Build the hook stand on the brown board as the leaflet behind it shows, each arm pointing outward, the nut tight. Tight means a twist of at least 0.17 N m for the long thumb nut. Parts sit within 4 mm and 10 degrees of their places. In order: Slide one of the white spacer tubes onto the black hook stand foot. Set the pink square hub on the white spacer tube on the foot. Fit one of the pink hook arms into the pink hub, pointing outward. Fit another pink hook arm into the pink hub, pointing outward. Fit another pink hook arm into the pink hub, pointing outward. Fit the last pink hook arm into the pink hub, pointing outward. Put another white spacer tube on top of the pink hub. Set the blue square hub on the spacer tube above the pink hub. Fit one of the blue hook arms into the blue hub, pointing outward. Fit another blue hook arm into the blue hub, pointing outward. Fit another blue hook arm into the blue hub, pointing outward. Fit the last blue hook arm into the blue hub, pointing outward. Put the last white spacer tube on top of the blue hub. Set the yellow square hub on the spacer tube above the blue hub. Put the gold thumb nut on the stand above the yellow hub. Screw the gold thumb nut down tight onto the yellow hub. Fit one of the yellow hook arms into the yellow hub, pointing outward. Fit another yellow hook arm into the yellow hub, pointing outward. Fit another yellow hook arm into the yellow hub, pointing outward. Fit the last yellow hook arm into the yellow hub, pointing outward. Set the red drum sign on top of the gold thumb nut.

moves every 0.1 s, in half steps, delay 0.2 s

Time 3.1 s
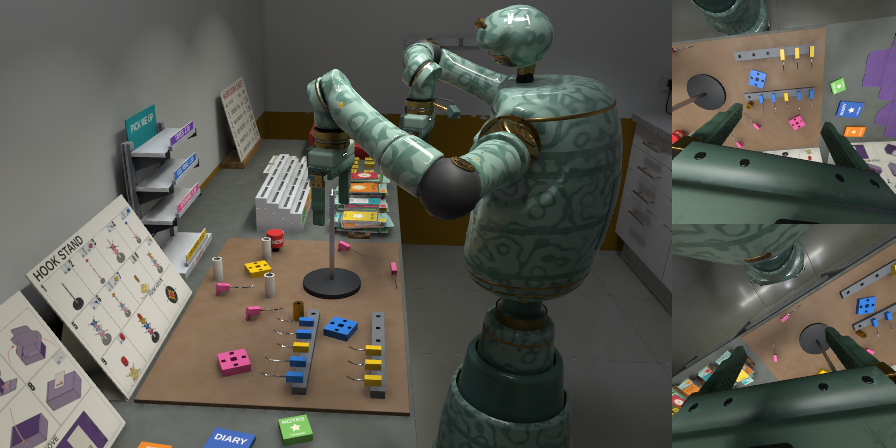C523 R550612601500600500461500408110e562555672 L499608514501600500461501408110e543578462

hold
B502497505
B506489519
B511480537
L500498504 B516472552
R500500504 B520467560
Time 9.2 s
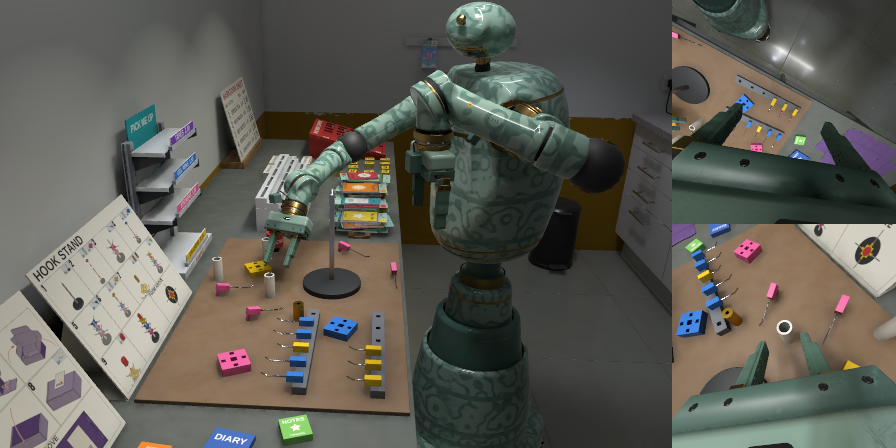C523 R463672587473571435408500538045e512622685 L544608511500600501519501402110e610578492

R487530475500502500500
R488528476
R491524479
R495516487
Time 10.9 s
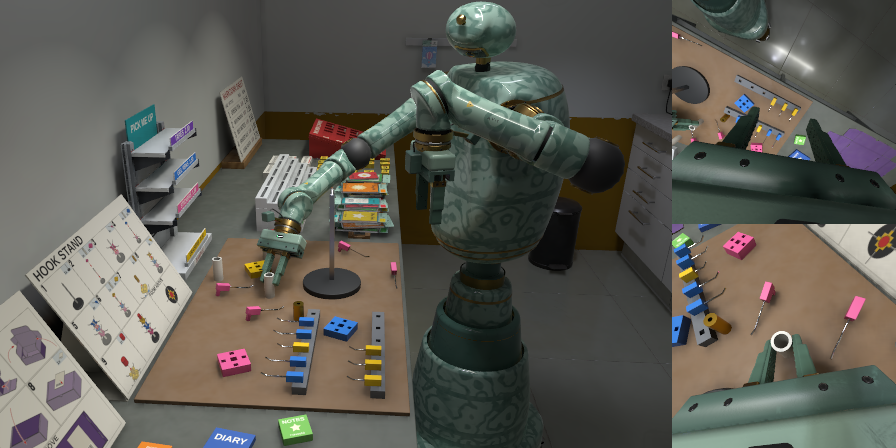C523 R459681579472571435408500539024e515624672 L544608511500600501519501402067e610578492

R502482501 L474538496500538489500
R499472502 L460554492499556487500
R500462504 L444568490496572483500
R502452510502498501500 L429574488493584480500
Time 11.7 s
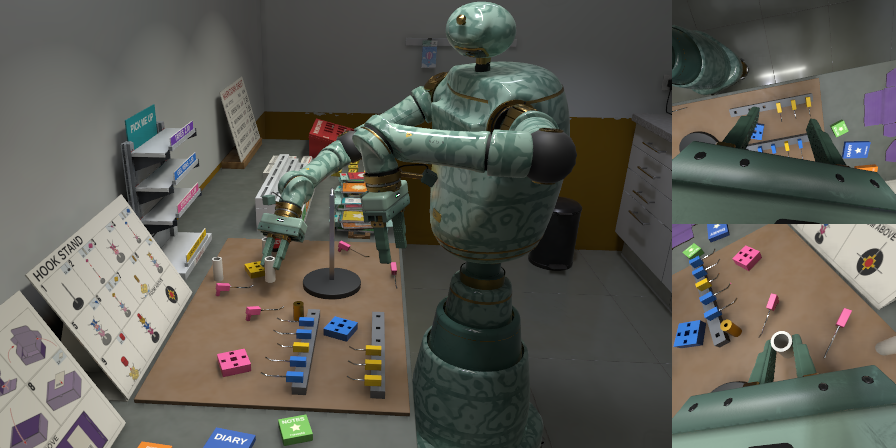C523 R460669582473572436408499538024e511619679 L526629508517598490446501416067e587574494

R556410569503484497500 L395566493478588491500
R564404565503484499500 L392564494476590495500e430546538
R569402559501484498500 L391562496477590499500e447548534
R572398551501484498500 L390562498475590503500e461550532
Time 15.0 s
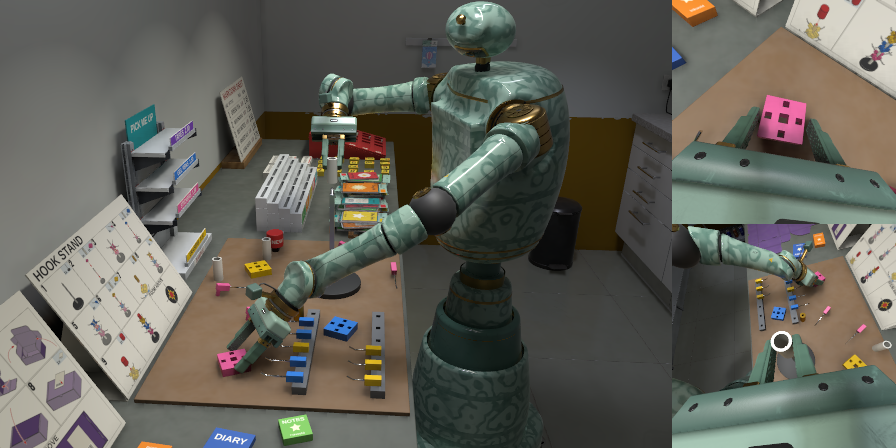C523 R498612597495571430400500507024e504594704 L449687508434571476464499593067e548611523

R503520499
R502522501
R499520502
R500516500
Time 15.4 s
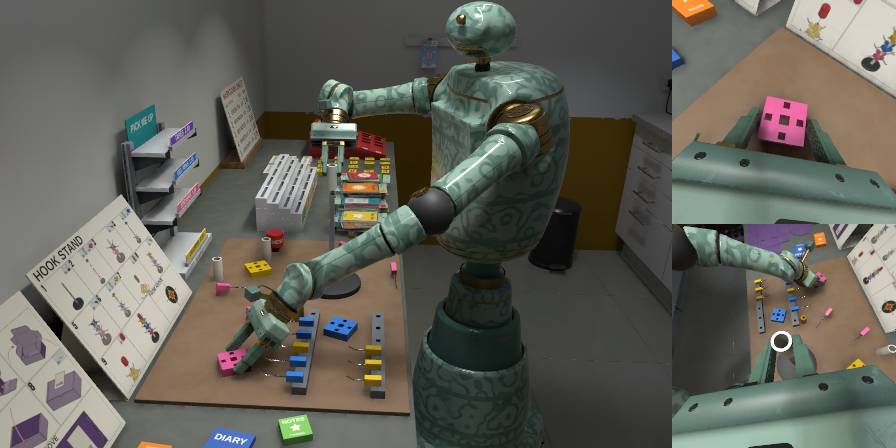C523 R498616594495571430400500507024e504596702 L448687508434571476464499593067e547611524

R502512501
R502510501
hold
hold
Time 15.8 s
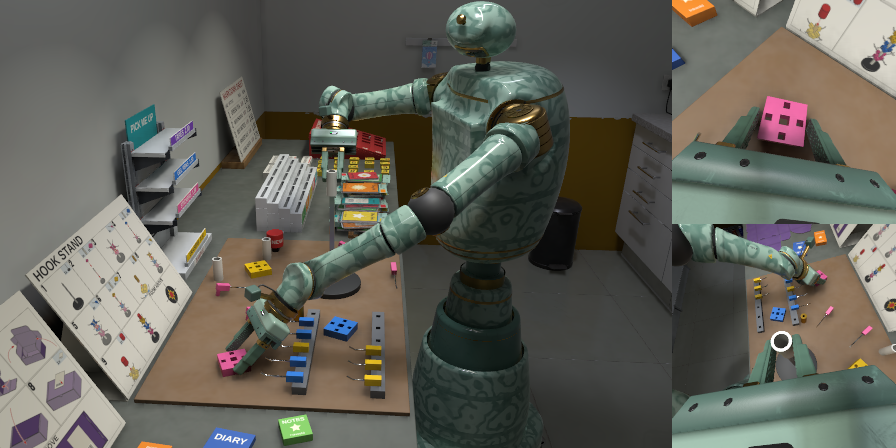C523 R498619594495570429400500507024e504598703 L448687508434571476464499593067e547611523

hold
hold
hold
R499512502
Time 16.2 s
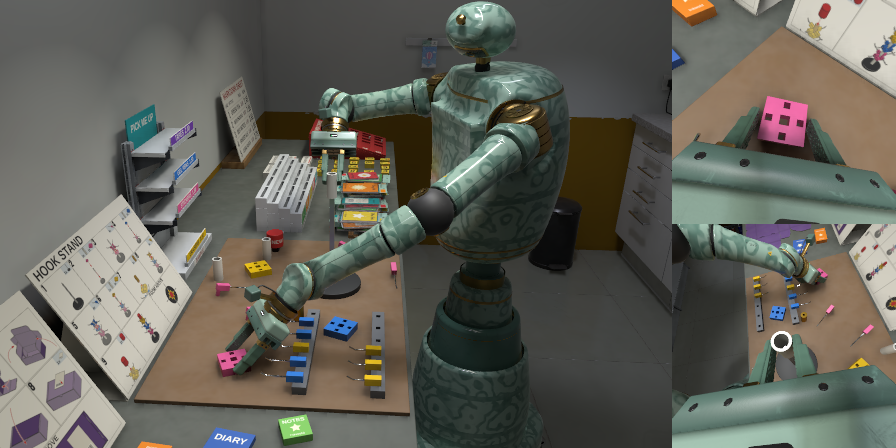C523 R498620594495571429400500507024e504599702 L448687508434571476464499593067e547611523

R499528502
R501548503
R501564503
R499572502
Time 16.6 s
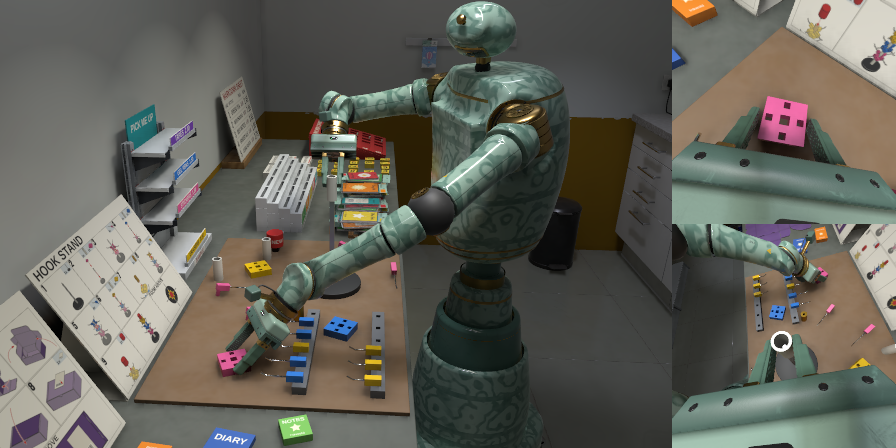C523 R498623594495571429400500507024e505600703 L448687508434571476464499593067e547611523

R499574502
R499574502
R499574502
R499574502
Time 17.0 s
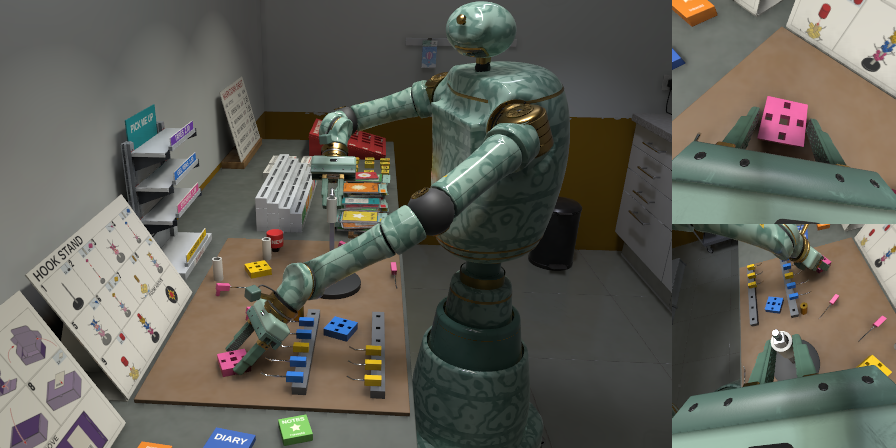C523 R498638594495571429400500506024e507609704 L448687508434571476464499593067e547611523

R501576503
R499576502
R499574502
R499572502
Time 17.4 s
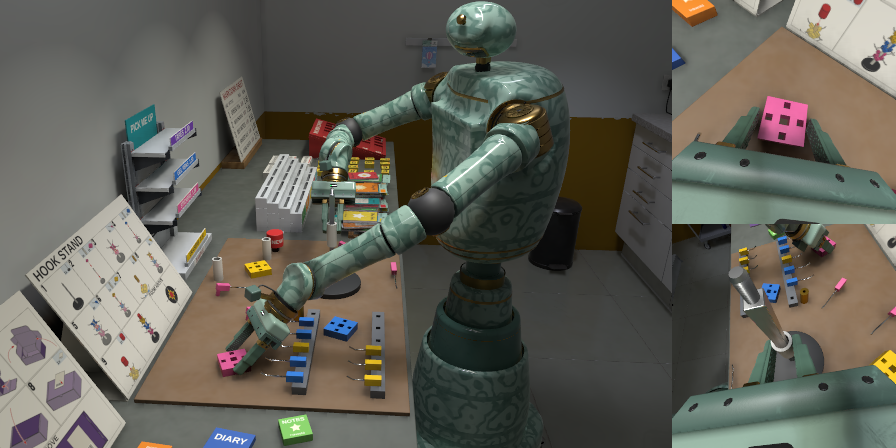C523 R498655594495571430400500506024e511617704 L448687508434571476464499593067e547611523

R499566502
R499552502
R501538503
R501524503
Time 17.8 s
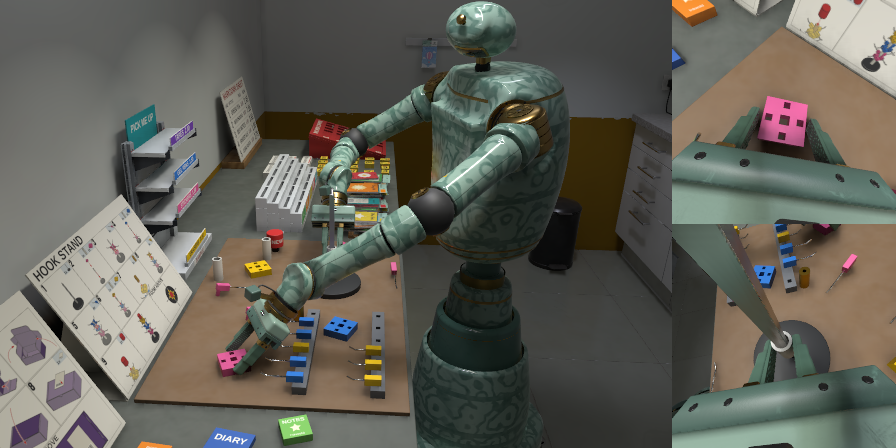C523 R498671594495571430400500506024e515625703 L448687508434571476464499593067e547611523

R499510502
R499504502
R499502502
L499500502
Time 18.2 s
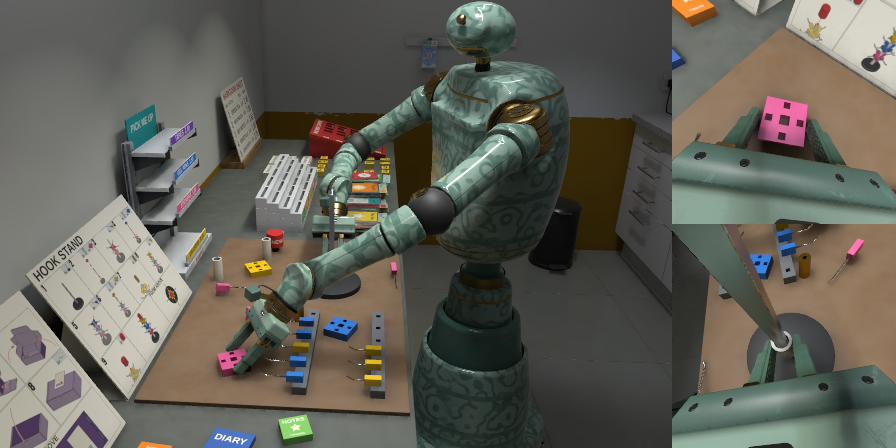C523 R498676594495571429400500506024e517628702 L448687508434571476464499593067e547611523

hold
R499502502500502500521 L500500500500500500460
L500500500500500500460
R500500500500500500500 L500500500500500500460
L500500500500500500490
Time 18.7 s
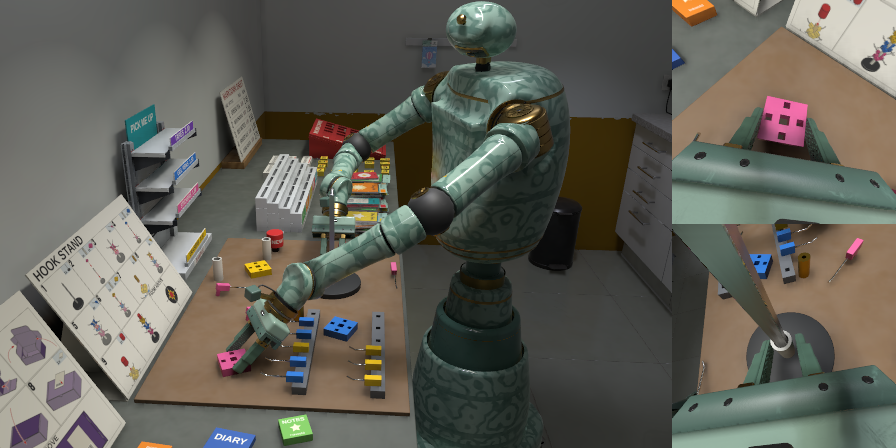C523 R498677594495571430400500507045e517628702 L448687508434571476464499593057e547611524

L500498500500500500490
R500494504 L502496501500500500490
R501490509 L502490501
R501482518 L500480500
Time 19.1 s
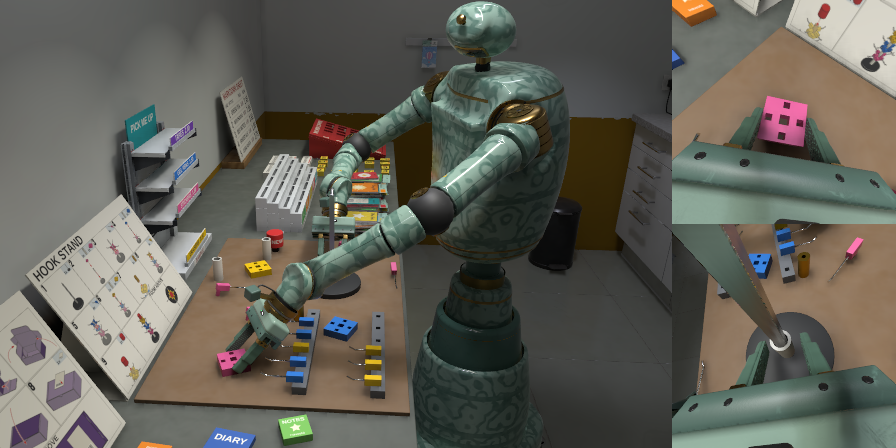C523 R498677594495571430400500507045e517628702 L448687508434571476464499593058e547611524

R502474527500498500500 L502470501
R493470543506494500500 L504460502501498498500
R483468556513488499500 L506452500502492496500e505464478
R470468568522478500500 L516448502506476492500e501460483
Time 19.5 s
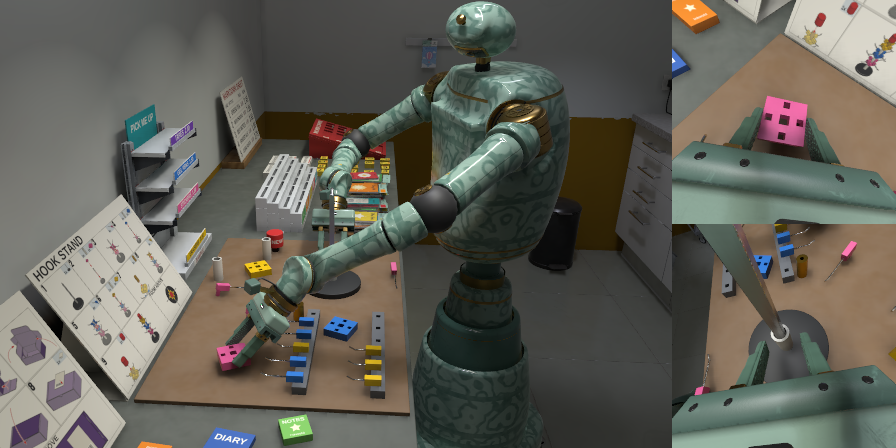C523 R498672599496571430400500506045e517626706 L448683508434571476464499593058e548609521

R455468579530470501500 L526446504510458487500e495460491
R438464587537464504500 L537448511515440480500
R428458591539460505500 L547450517520424478500
R421454591538458507500 L551454528523414481500
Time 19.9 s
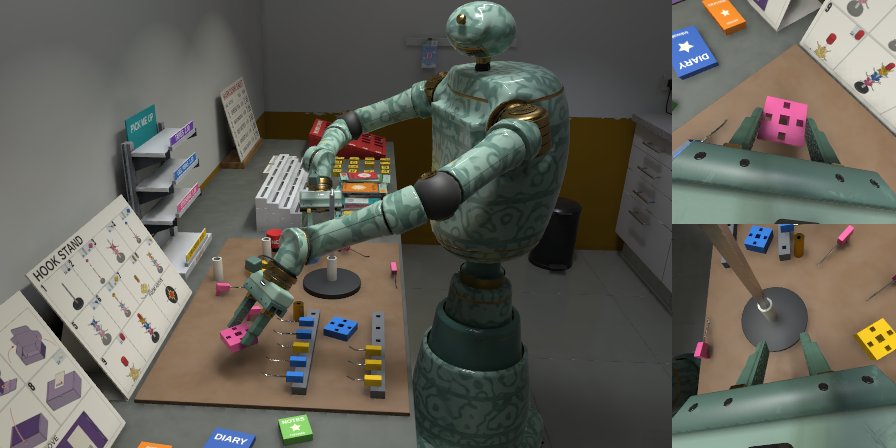C523 R490666615506583444401499488045e511613713 L453671509446577466444497583058e549601517

R418452588535460510500 L553456535524410484500
R415454586531462513500 L552456543524408488500e465470538
R411458584527464513500 L550458551522406494500e471468533
R407466583525468513500 L548458557520406499500e476470527
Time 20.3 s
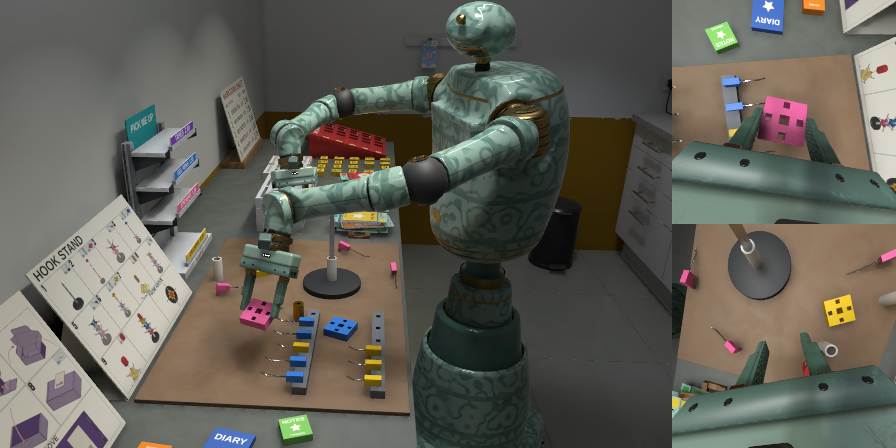C523 R472656634512595470409499459045e505595710 L463662515483589458405497532058e543595522

R406472580521470513500 L546460562519406501500e485470520
R415480571517474511500 L545460564516404504500
R429486557513480510500 L543462568511404505500
R448490541510486508500 L540464571507404503500
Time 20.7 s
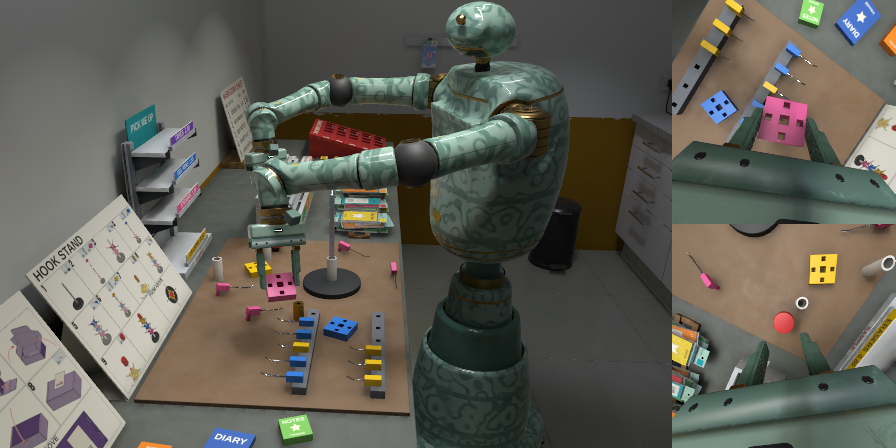C523 R453649652509599488421500439045e503584704 L473653527509595470407497463058e538588527

R467496527506490507500 L539464572506404502500
R484498513 L539464572504404500500
L537464572503402497500e500454504
R500498500502500501500 L536464571502402494500
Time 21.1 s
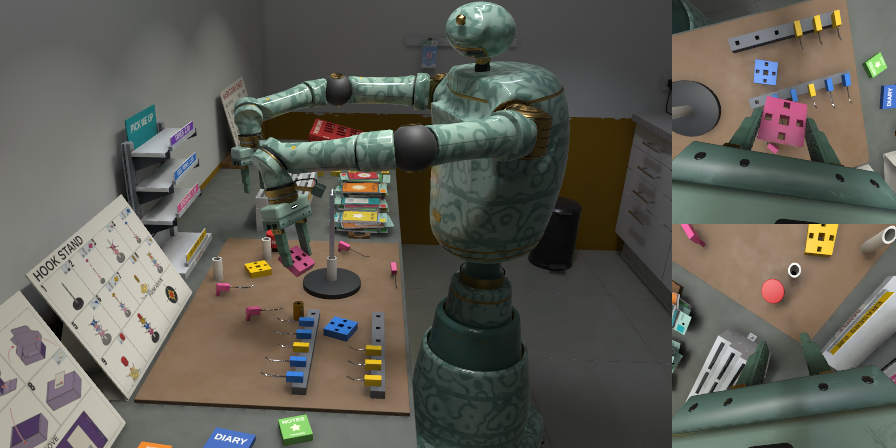C523 R443648659505600495427500432045e502582698 L482645542523596486454498411058e538580528

L534464570502404490500
L531464567505404487500e514480486
L528464563510404487500e518496473
L525464560512406486500e529504460
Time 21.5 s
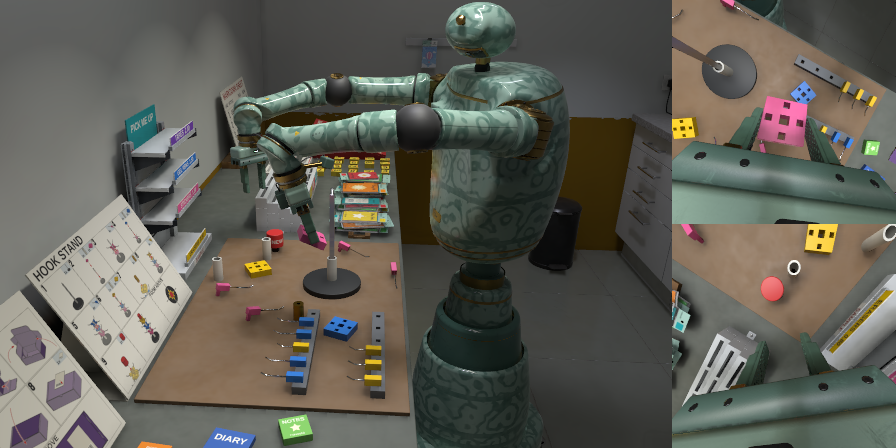C523 R442648660505600495427500432045e502582698 L489637557532595507524499403058e539571528

L522464557517406485500e535510452
L518462551523408486500e548516442
L516458545529412486500e556518439
L513456538533426488500e559526442
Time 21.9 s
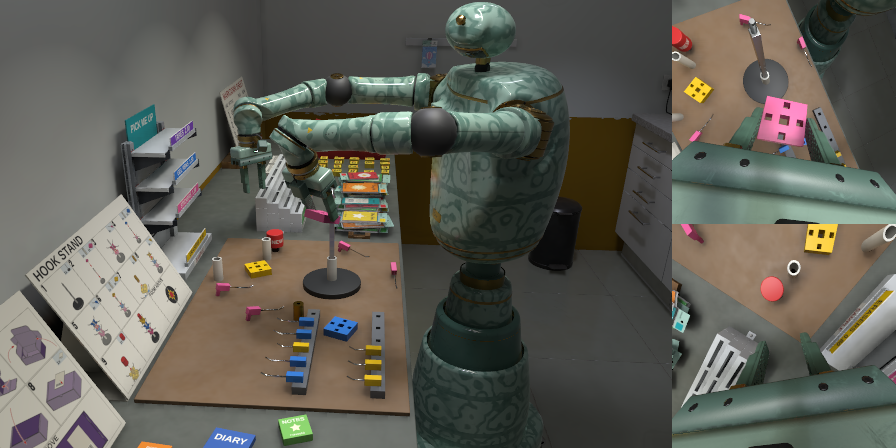C523 R442648660505600495427500432045e502582698 L495629569526589537581500442058e545571520

L512458529534442492500e556530449
L509466519528464494500e540520467
L506474511523480497500
L501484507
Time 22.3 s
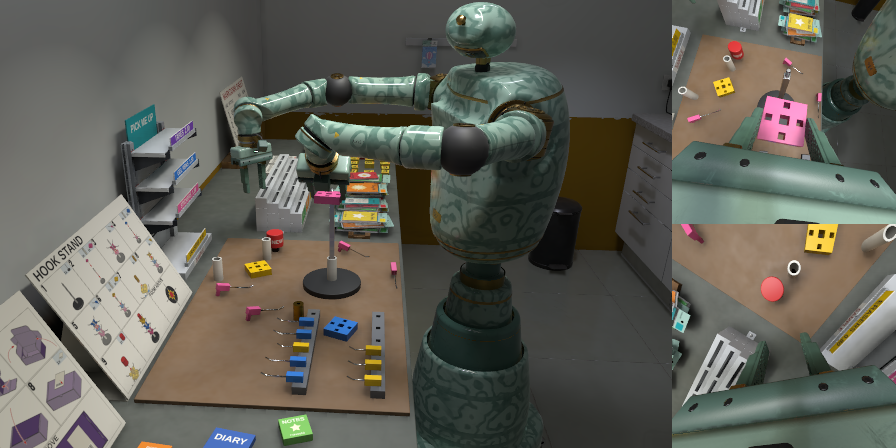C523 R442648659505600495427500432045e502582698 L497620576508576565599501488058e557575508

hold
hold
hold
L502500510
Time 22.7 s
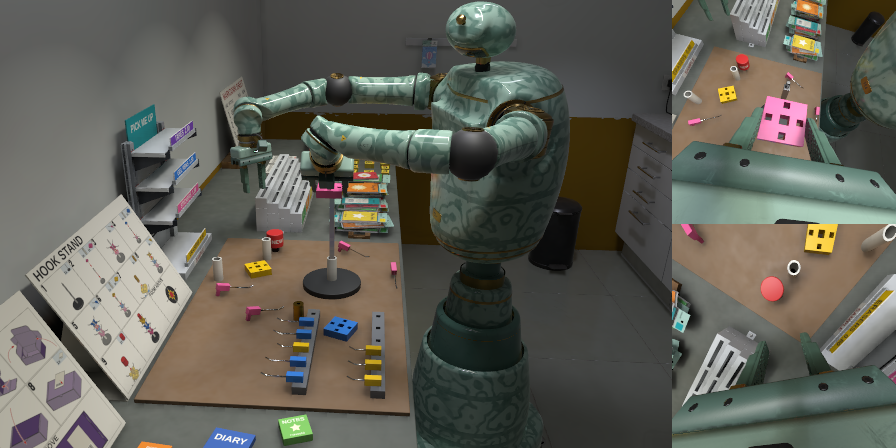C523 R442648660505600495427500432045e502582698 L498617577505571571600500493058e560577505

L502500520502500501500
L503500536
L504500547
L504498554
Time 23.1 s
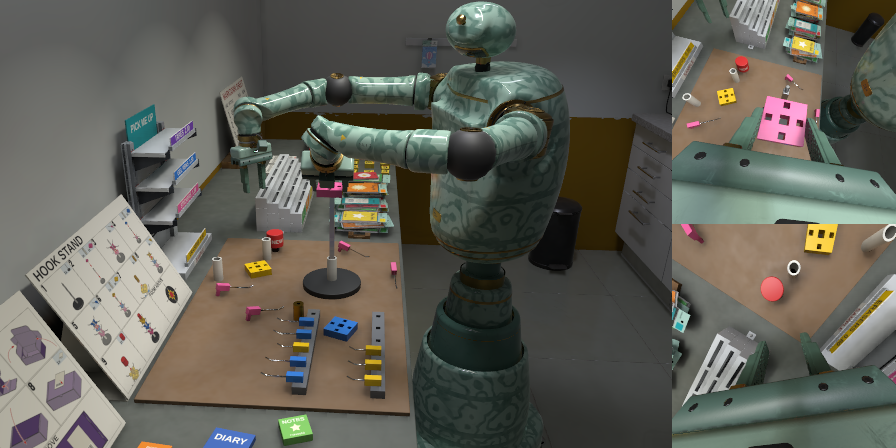C523 R442648659505600495427500432045e502582698 L498618580505570571600500493058e560577506

L504498554502498501500
L504500547
L505504541
L504510528
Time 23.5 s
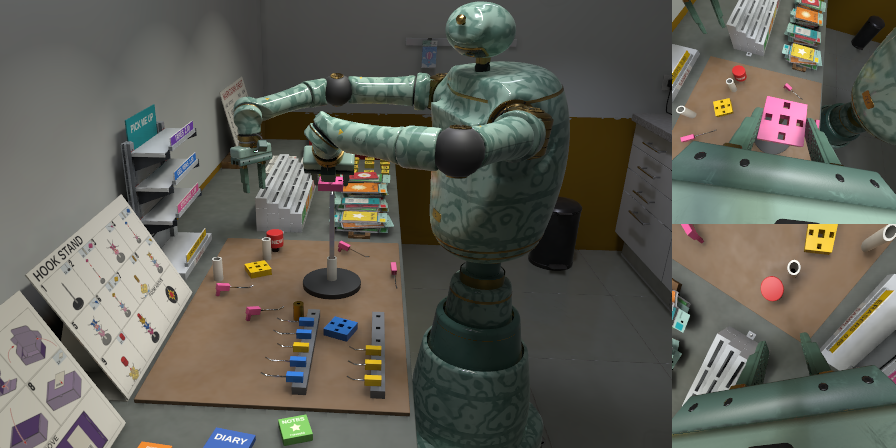C523 R442648660505600495427500432045e502582698 L499618592504570571600500494058e556577509

L502516512
L501518503
L502522501
L502522501
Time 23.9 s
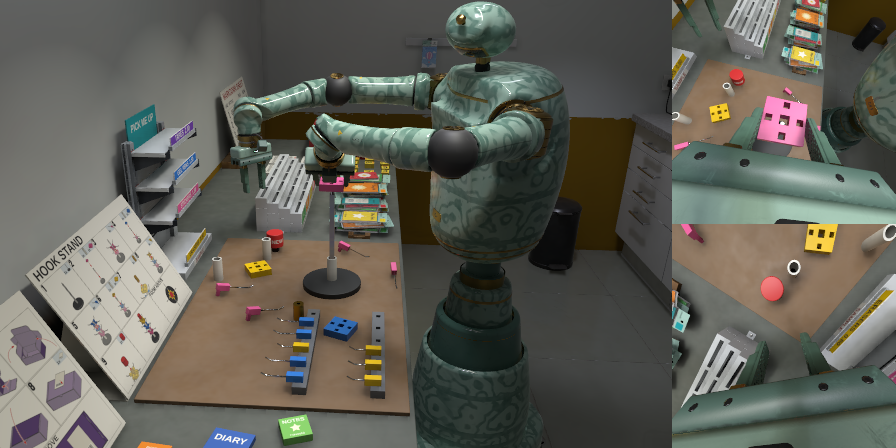C523 R442648660505600495427500432045e502582698 L499621596504570572600500494058e553578510

L500518500
L501512498
L502510501
hold
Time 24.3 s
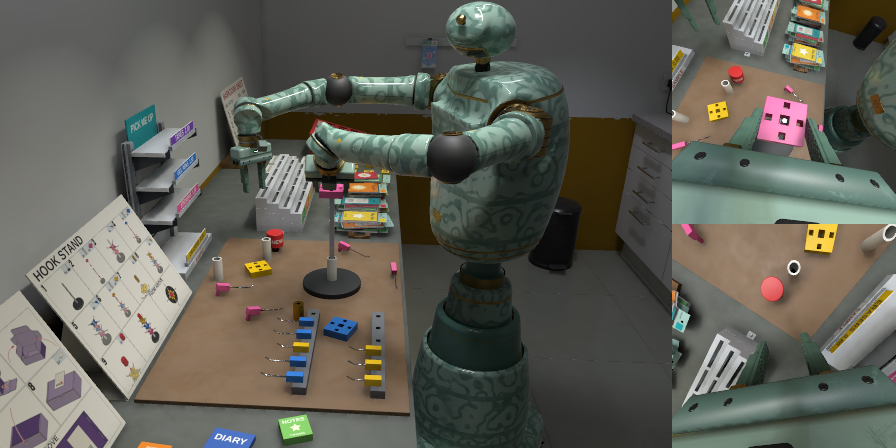C523 R442647659504600495427500432045e502582698 L499624596504569572600500494058e553580510

hold
hold
hold
L502512501
L502528501
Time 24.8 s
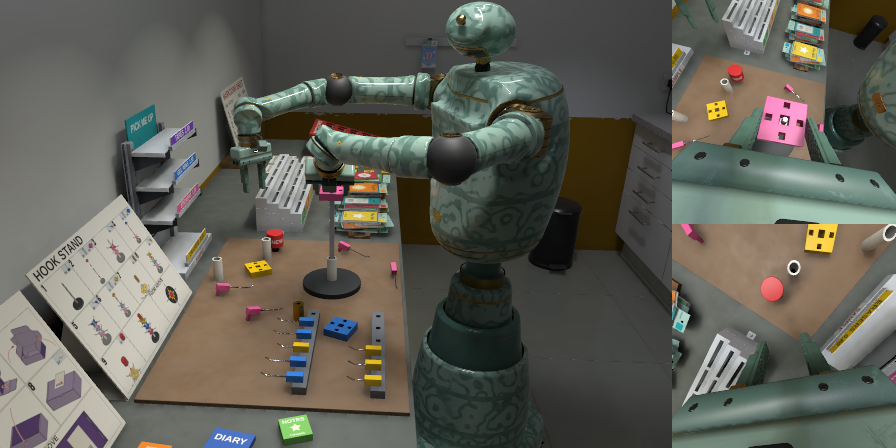C523 R442648660505600495427500432045e502582698 L499626596504570572600500494058e553580511

L502550501
L499566502e493526506
L499574502
L502574501
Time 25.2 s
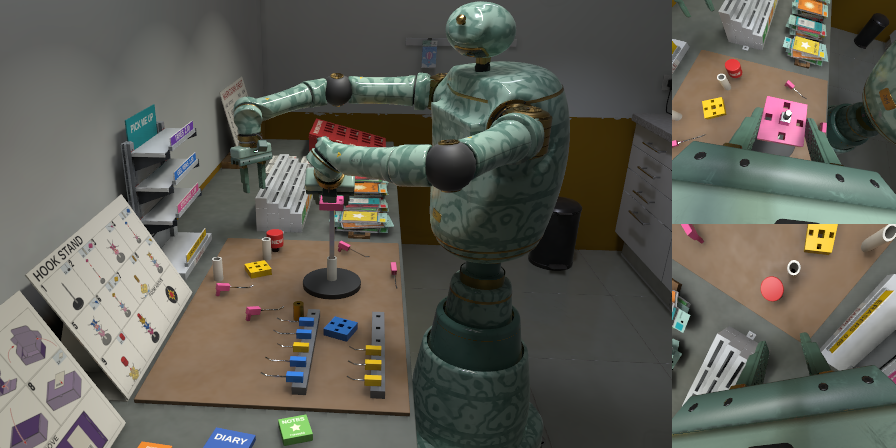C523 R442648660505600495427500432045e502582698 L499634596504570572600500494058e553584511

L500576500498500499500
L500576500
L499574502500500500500
L499568502
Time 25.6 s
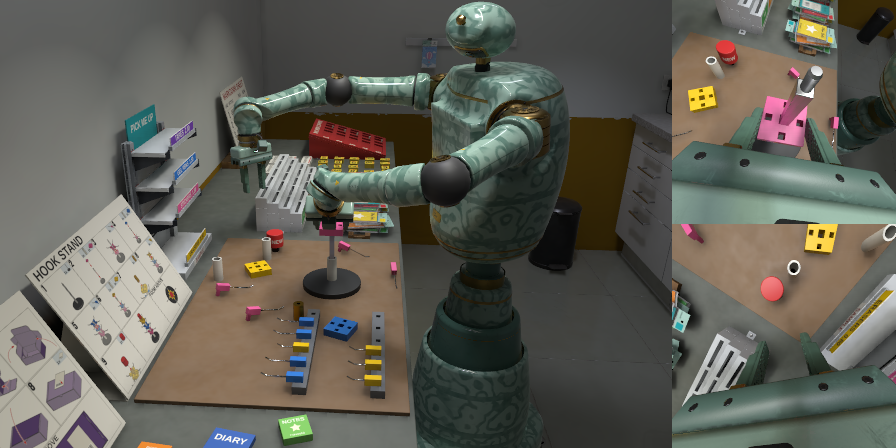C523 R442648660505600495427500432045e502582698 L499651596505570571600500494058e551592512

L500554500
L500538500
L500522500
L500512500
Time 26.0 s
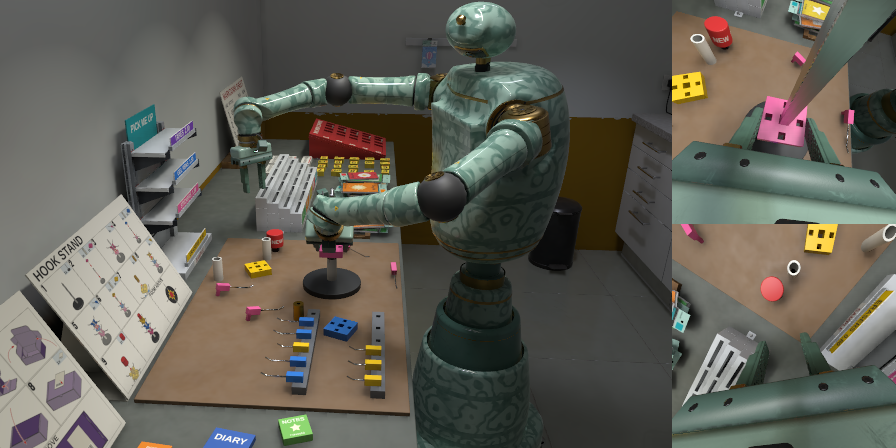C523 R442648660505600495427500432045e502582698 L499664597505569572600500494058e551600515

hold
hold
R500500500 L499500502500500500510
hold
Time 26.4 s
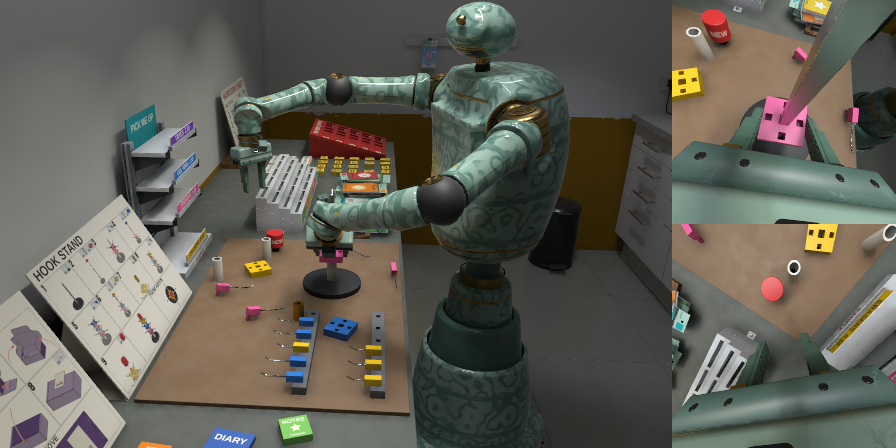C523 R442647660504600495427500432045e502582698 L499667597504569572600500494058e551602516

hold
L502500501
L503498499
L502496494
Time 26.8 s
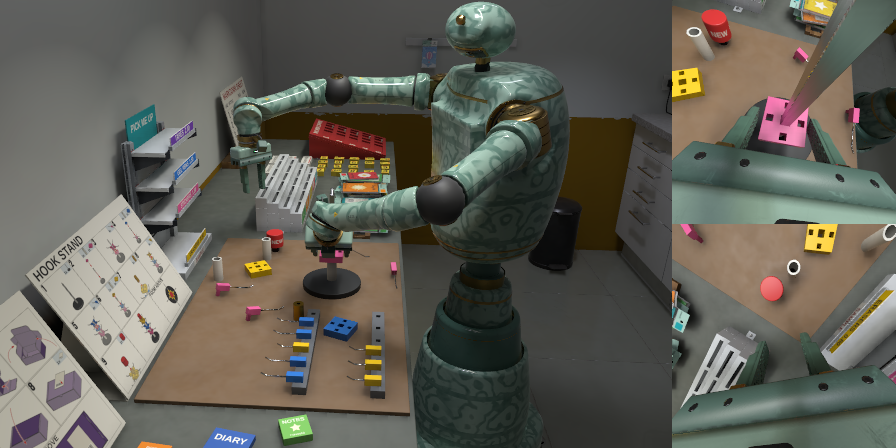C523 R442648660505600495427500432045e502582698 L498667597505569572600500494068e550602516

L501490492
L501482483
L500474474
L505468467498500499500
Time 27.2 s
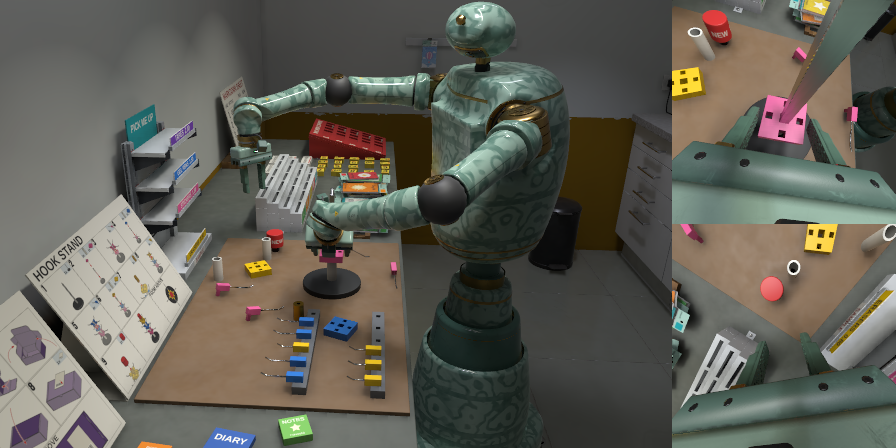C523 R442648660505600495427500432045e502582698 L499666595505569572600500494068e551602515

L515468463496500500500
L537474463493498501500
L561482469491496501500
L585492483491496501500e554472459
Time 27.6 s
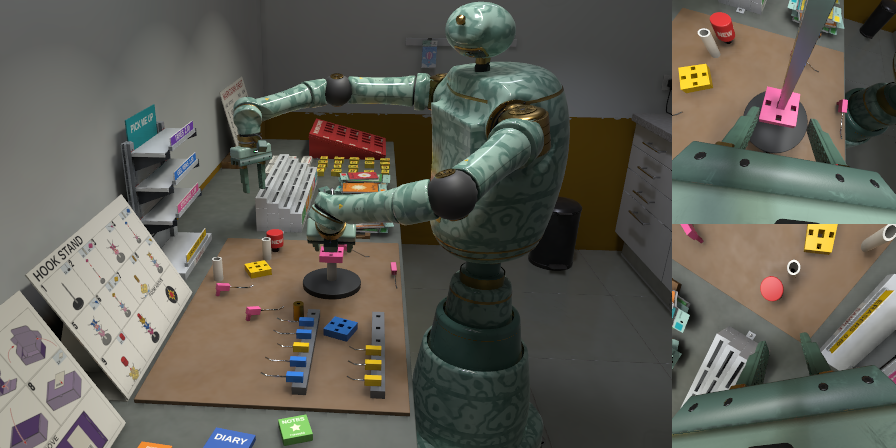C523 R442648660505600495427500432045e502582698 L501659588504571570600500494068e555598511

L601504501489496500500e554474464
L608516521e546490473
L606528537496498498500e530502484
L592542549503496499500
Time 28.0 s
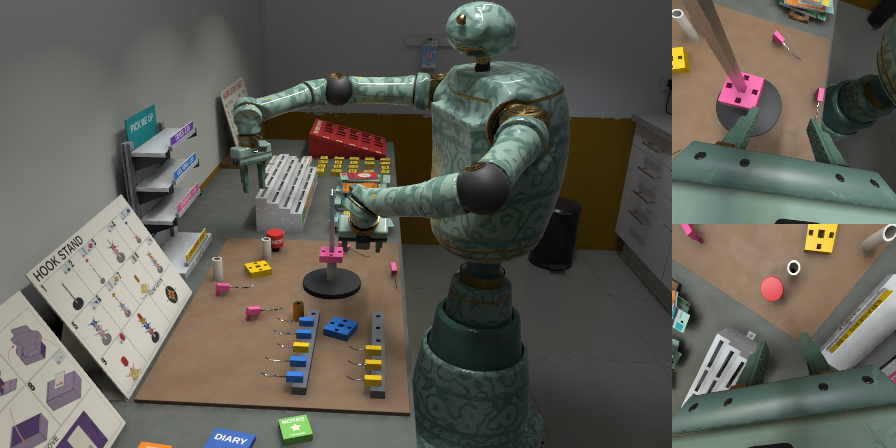C523 R442648659505600495427500432045e502582697 L520659585501576565600501498068e566592502

L576550553508494501500
L552556547511496500500
L530554538511498500500
L509544525511498500500
